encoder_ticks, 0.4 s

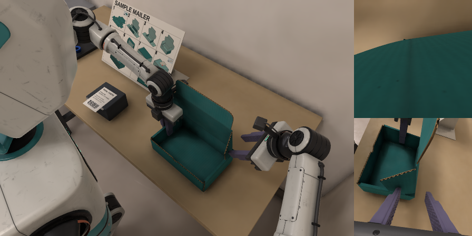R joints 70 47 -58 84 102 -83 -70, 540 -174 152, 7 58 -81, 97 16 19, 56. L joints 98 23 -110 101 89 -72 86, 450 76 40, 8 1 -100, 14 -99 0, 9. Torso joints 312. Base. Camera 144 -365 790, 39 49 -78, 78 -62 0
2841,2583,1394,3005,3206,1108,1254,56,3158,2311,799,3195,3064,1230,3023,9,312,0,0,2048

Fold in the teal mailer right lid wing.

2816,2562,1390,3014,3248,1158,1254,28,3158,2308,800,3192,3066,1229,3031,0,312,0,0,2048
